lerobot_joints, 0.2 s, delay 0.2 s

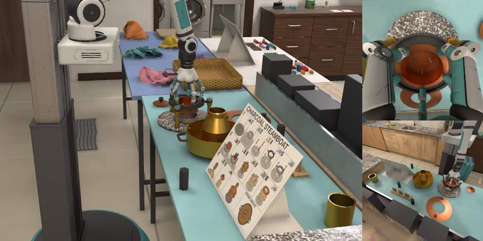R joints -27 50 113 1 17 -14, 463 205 116, 0 0 -100, 76 65 0, 104, tips 0 -58 147, 56 -19 146, 35 49 146, -37 51 147, -59 -19 147. Torso joints 860. Base. Camera 325 -1762 847, 5 92 -39, 100 -5 2
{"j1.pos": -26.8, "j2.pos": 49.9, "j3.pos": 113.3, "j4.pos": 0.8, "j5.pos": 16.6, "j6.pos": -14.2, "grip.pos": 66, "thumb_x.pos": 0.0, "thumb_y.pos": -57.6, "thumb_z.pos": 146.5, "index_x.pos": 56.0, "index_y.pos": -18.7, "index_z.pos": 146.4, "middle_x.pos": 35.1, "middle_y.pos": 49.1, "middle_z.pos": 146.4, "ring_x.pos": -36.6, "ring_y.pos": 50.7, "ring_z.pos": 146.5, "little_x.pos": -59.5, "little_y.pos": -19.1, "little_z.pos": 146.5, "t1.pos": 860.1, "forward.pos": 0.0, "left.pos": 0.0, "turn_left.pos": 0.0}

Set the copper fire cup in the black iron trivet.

{"j1.pos": -26.9, "j2.pos": 49.7, "j3.pos": 113.5, "j4.pos": 0.7, "j5.pos": 16.6, "j6.pos": -14.1, "grip.pos": 70, "thumb_x.pos": 0.0, "thumb_y.pos": -65.2, "thumb_z.pos": 146.5, "index_x.pos": 62.0, "index_y.pos": -20.3, "index_z.pos": 146.4, "middle_x.pos": 38.2, "middle_y.pos": 52.5, "middle_z.pos": 146.4, "ring_x.pos": -38.6, "ring_y.pos": 53.2, "ring_z.pos": 146.5, "little_x.pos": -62.0, "little_y.pos": -20.6, "little_z.pos": 146.5, "t1.pos": 860.2, "forward.pos": -0.1, "left.pos": 0.2, "turn_left.pos": 0.0}
